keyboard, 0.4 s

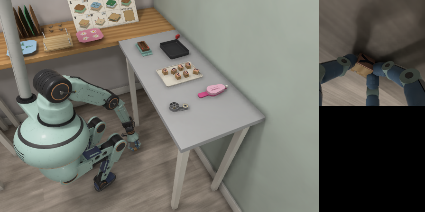R -173 1449 911, 22 94 -27, 77 0 64, 16, tips 0 -32 148, 6 5 146, -6 5 146. Base. Camera 1469, 1 73 69, 100 -1 0

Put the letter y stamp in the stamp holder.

> r15 x15 index 1 2 1
